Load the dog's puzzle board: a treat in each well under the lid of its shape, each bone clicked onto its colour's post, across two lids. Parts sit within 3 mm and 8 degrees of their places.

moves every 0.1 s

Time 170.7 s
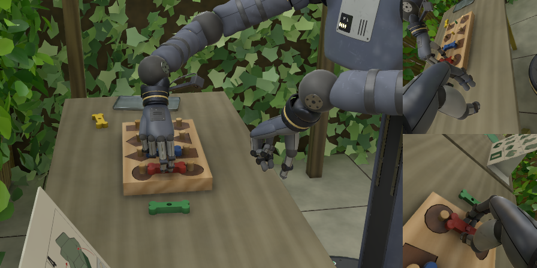C524 R482634514502600497512496401015t516531624i524561625m507561624r490543556l478542551e506577611 L540619482500600500561499421030t514475625i524431626m507431625r490460566l479461559e620557423

R500498500
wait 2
Rt502526490i498487495m499488495
Rt501509498i499495499m499496499
Rt500499500i500501500m500501500
Rt500498500i500502500m500502500
Rt500497500i500503500m500503500
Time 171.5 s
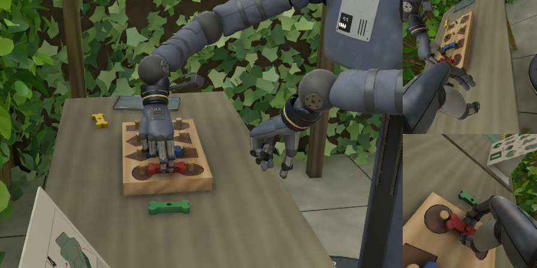C524 R482634514502600496512496401020t516528624i524563625m507563625r490543556l478542551e506577611 L540619482500600500561499421030t514475625i524431626m507431625r490460566l479461559e620556423

Rt500497500i500504500m500504500
Ri500503500m500503500
Rr500499502l500498502
R500499501t499500500i500501500m500501500r500499504l500499503
R500493501r500497505l500499504
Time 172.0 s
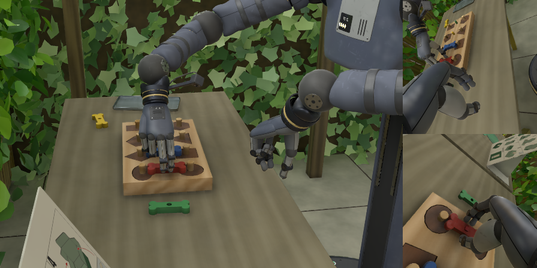C524 R482633514502600497512496401026t516525624i524566625m507566625r490541559l478541553e506577611 L540619482500600500561499421030t514475625i524431626m507431625r490460566l479461559e620556423

R500485498t499497500i500505500m500505500r500499506l501498504
R501479488l501498504
R503479476500501500500r500500504l501499504
R505486463l500500503
R506496455500501500500r500500502
